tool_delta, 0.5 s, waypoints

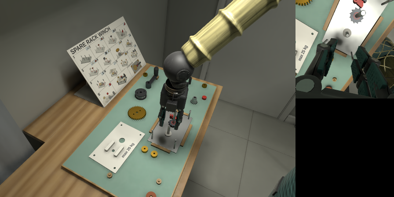R 92 557 476, -1 100 0, 97 1 -26, 41. Camera 701, 1 69 72, 100 -2 0

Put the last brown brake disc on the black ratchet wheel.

R363496538499500483510
